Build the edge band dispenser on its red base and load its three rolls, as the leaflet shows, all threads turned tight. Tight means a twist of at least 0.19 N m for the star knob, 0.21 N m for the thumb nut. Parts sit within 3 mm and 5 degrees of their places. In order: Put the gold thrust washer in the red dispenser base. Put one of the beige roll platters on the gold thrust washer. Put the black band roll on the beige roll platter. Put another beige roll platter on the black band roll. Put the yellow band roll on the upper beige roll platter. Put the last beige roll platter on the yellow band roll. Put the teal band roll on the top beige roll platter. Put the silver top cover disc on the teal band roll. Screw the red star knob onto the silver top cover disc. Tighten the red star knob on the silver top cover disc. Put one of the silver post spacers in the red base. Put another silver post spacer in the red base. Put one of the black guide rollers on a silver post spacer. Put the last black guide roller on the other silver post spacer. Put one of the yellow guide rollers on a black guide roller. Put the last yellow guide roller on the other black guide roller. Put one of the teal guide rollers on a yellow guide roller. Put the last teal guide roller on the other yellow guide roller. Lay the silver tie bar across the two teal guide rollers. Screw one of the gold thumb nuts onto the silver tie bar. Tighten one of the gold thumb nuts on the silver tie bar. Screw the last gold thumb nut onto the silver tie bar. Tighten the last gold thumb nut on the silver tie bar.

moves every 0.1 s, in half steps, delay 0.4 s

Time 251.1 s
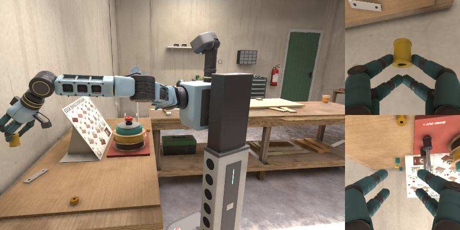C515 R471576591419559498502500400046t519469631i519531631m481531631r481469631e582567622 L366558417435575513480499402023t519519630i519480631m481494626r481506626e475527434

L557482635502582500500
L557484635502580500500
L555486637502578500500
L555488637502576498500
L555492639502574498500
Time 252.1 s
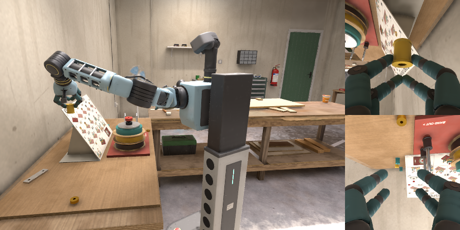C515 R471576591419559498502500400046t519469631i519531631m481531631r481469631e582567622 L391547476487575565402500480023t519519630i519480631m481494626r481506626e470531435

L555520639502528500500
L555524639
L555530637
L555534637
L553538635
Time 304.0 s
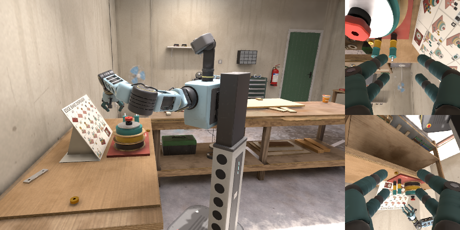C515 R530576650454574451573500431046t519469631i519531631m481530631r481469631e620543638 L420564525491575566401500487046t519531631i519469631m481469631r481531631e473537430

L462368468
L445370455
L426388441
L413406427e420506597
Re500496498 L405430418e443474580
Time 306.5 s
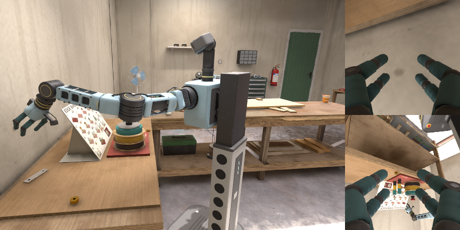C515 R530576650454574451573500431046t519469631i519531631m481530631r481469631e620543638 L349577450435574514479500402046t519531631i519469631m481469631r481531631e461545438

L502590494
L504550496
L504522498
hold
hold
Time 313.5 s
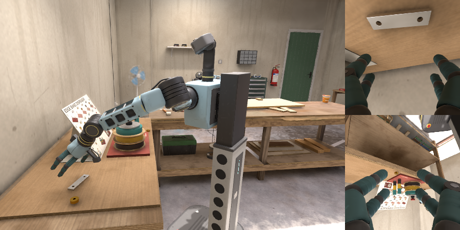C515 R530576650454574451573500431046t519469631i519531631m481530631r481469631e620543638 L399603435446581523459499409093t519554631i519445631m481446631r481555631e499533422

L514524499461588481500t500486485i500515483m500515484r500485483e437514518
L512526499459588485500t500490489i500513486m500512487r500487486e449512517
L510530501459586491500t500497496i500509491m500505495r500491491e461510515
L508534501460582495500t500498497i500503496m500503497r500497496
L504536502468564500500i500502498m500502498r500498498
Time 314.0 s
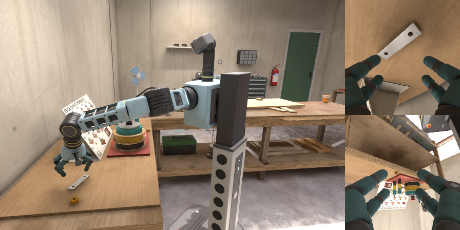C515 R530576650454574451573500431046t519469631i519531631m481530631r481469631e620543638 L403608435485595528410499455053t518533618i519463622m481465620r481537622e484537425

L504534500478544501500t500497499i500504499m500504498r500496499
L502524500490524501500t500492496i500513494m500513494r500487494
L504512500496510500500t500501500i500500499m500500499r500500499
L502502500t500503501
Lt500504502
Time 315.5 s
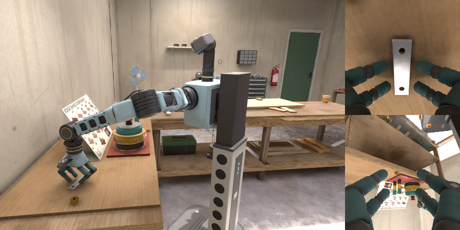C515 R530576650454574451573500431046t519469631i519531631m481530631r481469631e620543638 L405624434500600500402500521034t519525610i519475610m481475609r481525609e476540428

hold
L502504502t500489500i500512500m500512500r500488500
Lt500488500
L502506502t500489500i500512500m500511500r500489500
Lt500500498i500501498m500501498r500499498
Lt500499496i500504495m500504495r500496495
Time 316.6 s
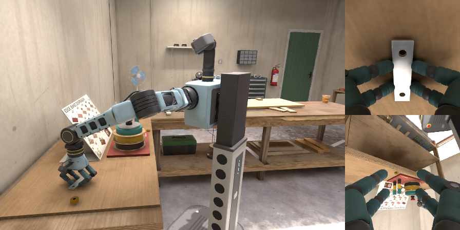C515 R530576650454574451573500431046t519469631i519531631m481530631r481469631e620543638 L406626435500600500402500521022t519519608i519481608m481481608r481519608e475540428

L505458508
L511456519
L519446543
L526432564e525486490
L534420586500506500500e527488490
L536414598500514500500e522490493
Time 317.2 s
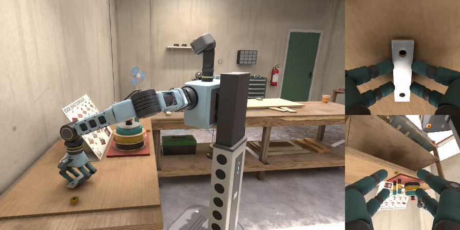C515 R530576650454574451573500431046t519469631i519531631m481530631r481469631e620543638 L406621436500600500402500521022t519519608i519481608m481481608r481519608e477538428

L539412604500522500500e514496495
L539412608502528500500e502496500
L537416612502532498500e486504505
L538420616502536498500e473508510
L536424620502538498500e455518517
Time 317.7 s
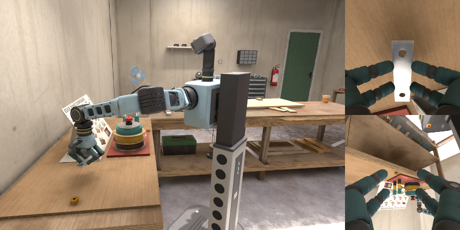C515 R530576650454574451573500431046t519469631i519531631m481530631r481469631e620543638 L412605452499600499403499525022t519519608i519481608m481481608r481519608e483535426

L534428622502542498500e440524526
L530434624502544498500
L530440628502544498500
L528444630502544498500
L527448633502546500500
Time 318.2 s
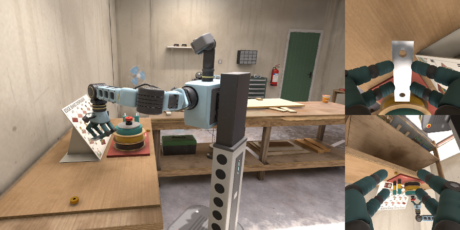C515 R530576650454574451573500431046t519469631i519531631m481530631r481469631e620543638 L420587477499600500413499549022t519519608i519481608m481481608r481519608e476538428

L527452633502546500500e397542605
L527454635502546500500e405522616
Re500498498 L525458637500544500500e422496621
Re498500500 L525464637500542500500e436474620
L525472639500540500500e451460615
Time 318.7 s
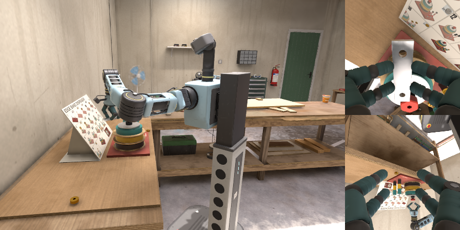C515 R530576650454574451573500431046t519469631i519531631m481530631r481469631e620543638 L426574506500600500435500576022t519519608i519481608m481481608r481519608e455547444

L523482637502538500500e465448612
L520500627502534500500e480442595
L517520609502530500500e489454581
L513544583502524500500e494480559
L510562559504520500500e495506540
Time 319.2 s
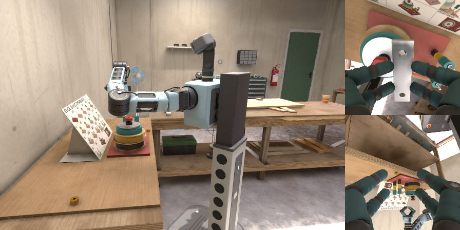C515 R530576651454574451573500431046t519469631i519531631m481530631r481469631e620543638 L431567537500600499463501593022t519519608i519481608m481481608r481519608e441542471

L506568536504516500500e495524518
L503564516504512500500
L500544504
L500522498
hold
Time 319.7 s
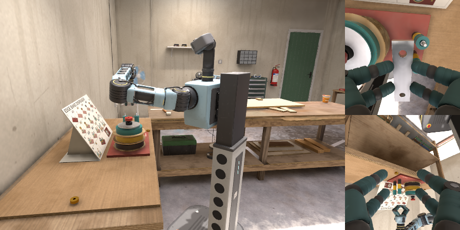C515 R530576651454574451573500431046t519469631i519531631m481530631r481469631e620543637 L434574558500600499482501598022t519519608i519481608m481481608r481519608e439538485

hold
hold
L499504508
L497508520
L496510528
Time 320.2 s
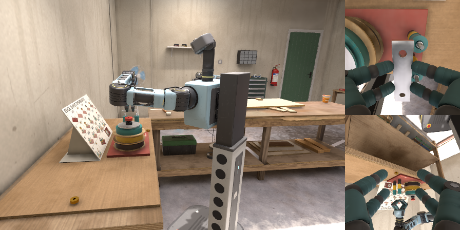C515 R530576651454574451573500431046t519469631i519531631m481530631r481469631e620543637 L435581559500600500486500599022t519519608i519481608m481481608r481519608e439541484

L496510530
L498512526
L499514520
L499512510
hold
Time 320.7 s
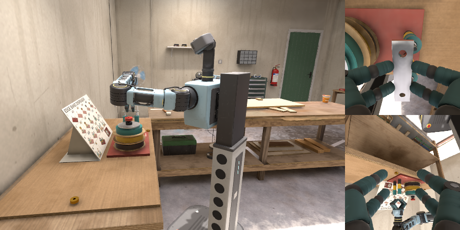C515 R530576651454574451573500431046t519469631i519531631m481530631r481469631e620543637 L434583564501600500486500599022t519519608i519481608m481481608r481519608e439541489

hold
hold
hold
hold
hold
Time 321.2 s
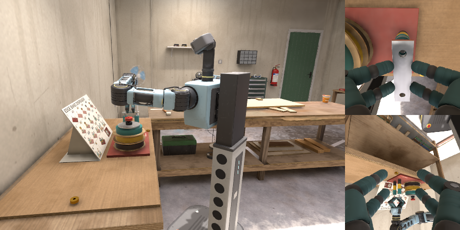C515 R530576651454574451573500431046t519469631i519531631m481530631r481469631e620543637 L433585567500600500486500599022t519519608i519481608m481481608r481519608e439542491

L502498496
hold
hold
hold
L500506498
L500512498
L500512498
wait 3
L502506498
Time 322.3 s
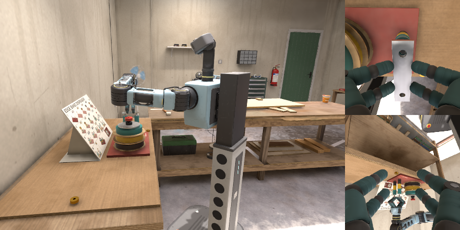C515 R530576651454574451573500431046t519469631i519531631m481530631r481469631e620543637 L433586567500600500486500599022t519519608i519481608m481481608r481519608e439542491

L502512498
L500518498
L500516498
L500512496
hold
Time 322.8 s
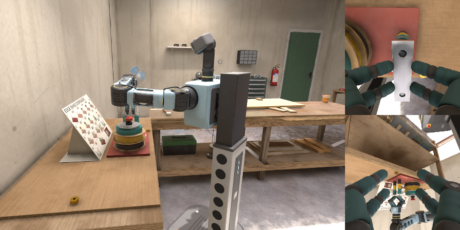C515 R530576651454574451573500431046t519469631i519531631m481530631r481469631e620543637 L434588567500600500486500599022t519519608i519481608m481481608r481519608e439543491

hold
L502498498
hold
Lt500499500i500503499m500504498r500496498
Li500501500m500501500r500499500
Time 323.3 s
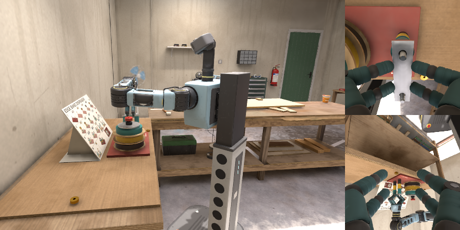C515 R530576651454574451573500431046t519469631i519531631m481530631r481469631e620543637 L433590567500600500486500599022t519519608i519481608m481481608r481519608e439544491

Lt500501500i500499500m500499500r500501500
Lt500503500i500497500m500497500r500503500
Lt500505500i500495500m500495500r500505500
Lt500506502i500494502m500494502r500507502
Lr500505502
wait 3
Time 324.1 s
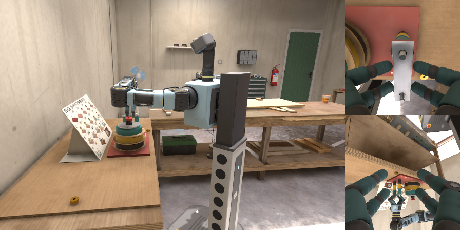C515 R530576651454574451573500431046t519469631i519531631m481530631r481469631e620543637 L433590567500600500486500599029t519523609i519477609m481477609r481523609e439544491

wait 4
L500496498
L500482498
L500468498
L502470496
L502482496
hold
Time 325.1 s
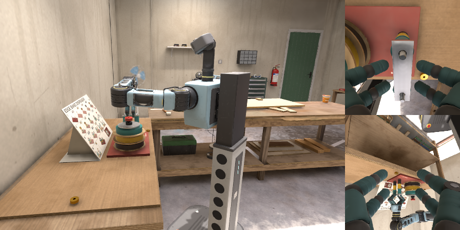C515 R530576651454574451573500431046t519469631i519531631m481530631r481469631e620543637 L433589567500600500486500599036t519526611i519474611m481474611r481526611e439544491

hold
hold
Lt500502502i500498502m500498502r500502502
Lt500510512i500490512m500489512r500510512
Lt500523519i500475519m500475519r500525519
Lt500531517i500467517m500467517r500533517
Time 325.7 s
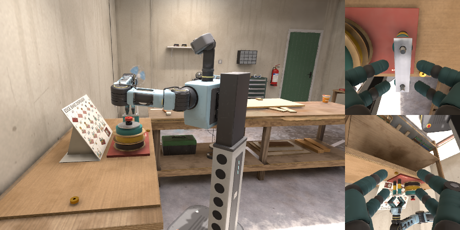C515 R530576651454574451573500431046t519469631i519531631m481530631r481469631e620543637 L433586567500600500486500599036t519526611i519474611m481474611r481526611e439542491

Lt500526509i500471510m500472510r500528510
Li500482503m500482503r500518503
Lt500508499
hold
Lt500502500i500499500
L500484496t500488500i500512500m500512500r500488500
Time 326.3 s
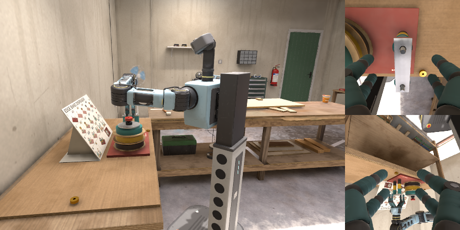C515 R530576651454574451573500431046t519469631i519531631m481530631r481469631e620543637 L433586567500600500486500599105t519561632i519439631m481439631r481560631e439542491

L500460494i500512500m500512500r500488500
L497436484500496502500t500489499i500511499m500511499r500489499
L494422468500492502500t500489499i500510499m500510499r500490499
L491424447500488500500t500488500i500511500m500511500r500489500
L487436425500484500500t500487500i500512500m500512500r500488500e506476441
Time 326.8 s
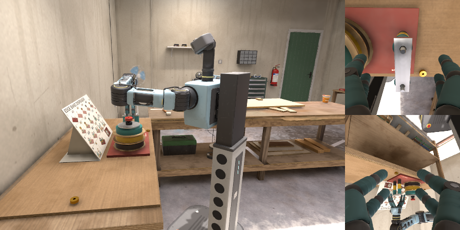C515 R530576651454574451573500431046t519469631i519531631m481530631r481469631e620543637 L433584567500600500486500599103t519559632i519440632m481440632r481560632e439541491

L481458399500482500500t500487500i500512500m500512500r500488500e513474415
L476480379500478500500t500488500i500511500m500512500r500488500e519486395
L475498363498476498500t500495500i500512500m500512500r500488500
L475514359498472498500t500495500i500505500m500505500r500495500
L477524357498470498500i500505500m500505500r500495500
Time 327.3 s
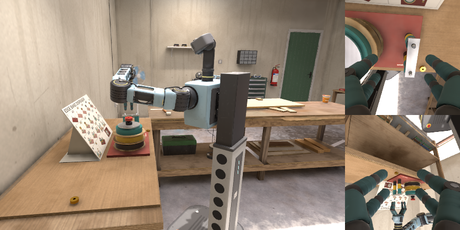C515 R530576651454574451573500431046t519469631i519531631m481530631r481469631e620543637 L431569557499600501479499598068t519540631i519456631m481456631r481544631e440535481

L477530357498470498500t500496500i500506499m500506499r500494499
L477532357498468500500t500484496i500525493m500525493r500475493
L479532359498468500500t500493499i500510498m500510498r500490498
L481532359498466500500t500503501i500496501m500496501r500504501
L483532359498466500500t500509502
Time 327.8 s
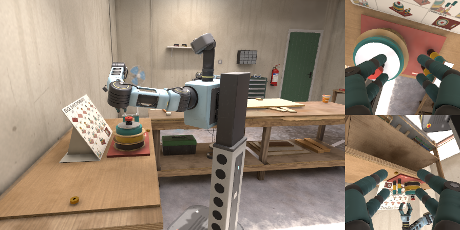C515 R530576651454574451573500431046t519469631i519531631m481530631r481469631e620543638 L426570528500600501460499591046t519530631i519468631m481468631r481532631e448539455

L485532357498466500500
L487532357498466500500
L489534356498466500500
L491534358498466500500
L493536358498466500500e574518465
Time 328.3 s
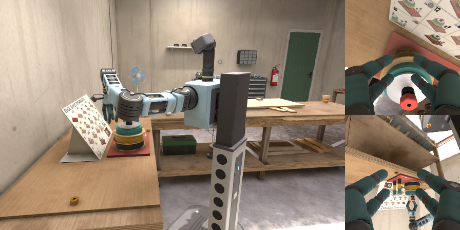C515 R530576650454574451573500431046t519469631i519531631m481530631r481469631e620543638 L421577497500600501438499579038t519528631i519473631m481473631r481526631e464546435

L493538358498466500500e566514472
L495542360498468500500e561516478
L495544360498470500500
L497546360498470500500
L499550360498472500500
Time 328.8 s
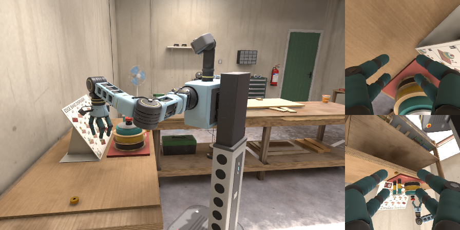C515 R530576650454574451573500431046t519469631i519531631m481530631r481469631e620543638 L418585466500600501420499560042t519529631i519471631m481471631r481529631e482549425

L499552362496472500500e526508494
L499556364496474500500
L498558372498476502500
L501560386498480502500
L500558412496486502500
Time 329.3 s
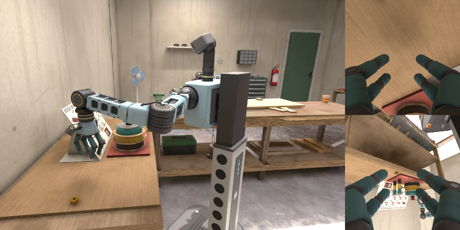C515 R530576650454574451573500431046t519469631i519531631m481530631r481469631e620543638 L416595436500600501408500540042t519529631i519471631m481471631r481529631e491551422

L502554446496490500500
L502540472
L501522488
L502508496
hold
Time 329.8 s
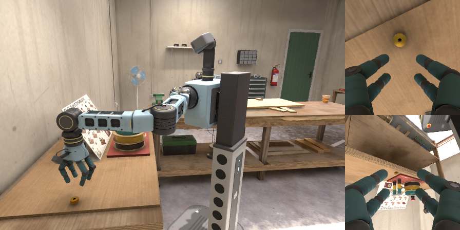C515 R530576650454574451573500431046t519469631i519531631m481530631r481469631e620542638 L416608411500600501403500525042t519529631i519471631m481471631r481529631e491551422

hold
hold
hold
L502498502
hold
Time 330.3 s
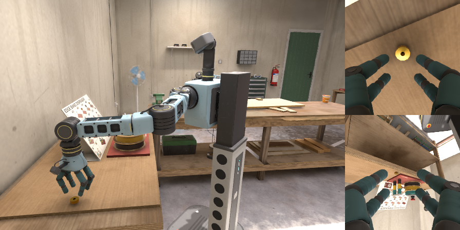C515 R530576650454574451573500431046t519469631i519531631m481530631r481469631e620542638 L416612409500600500403500524042t519529631i519471631m481471631r481529631e491552422

hold
L500500502
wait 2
L502498500
L502508500
L502524500e498510500
L502536500e502514502
L502538500
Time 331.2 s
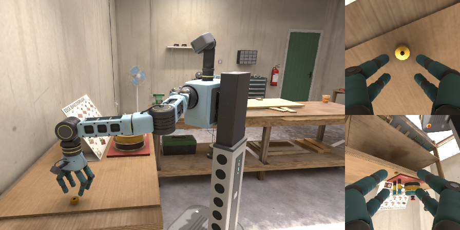C515 R530576650454574451573500431046t519469631i519531631m481530631r481469631e620542638 L416612410500600500403500524042t519529631i519471631m481471631r481529631e491552422

L502528500
hold
hold
hold
L502500502t500494500i500506500m500506500r500494500
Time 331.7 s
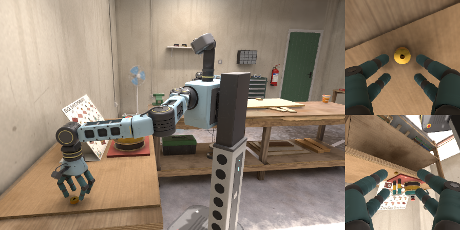C515 R530576650454574451573500431046t519469631i519531631m481530631r481469631e620543638 L416618410500600500403500524042t519529631i519471631m481471631r481529631e490553423

Lt500488500i500512500m500512500r500488500
L500500502t500488500i500512500m500512500r500488500
Lt500497500i500503500m500503500r500497500
Lt500495498i500509497m500508497r500492497
L502498500t500488495i500522491m500518492r500481492
Lt500480491i500531484m500528485r500472485
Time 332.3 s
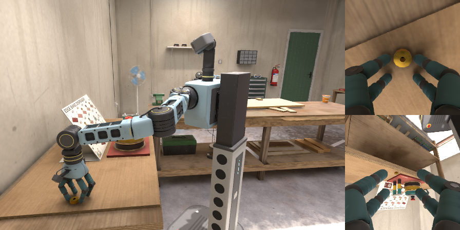C515 R530576650454574451573500431046t519469631i519531631m481530631r481469631e620543638 L416619410500600500403500524027t519521631i519478631m481478631r481522631e490554423

L502496500i500529485m500522488r500478488
L502482500t500479491i500532484m500517491r500484491
L502466500
L502458500
L502460500
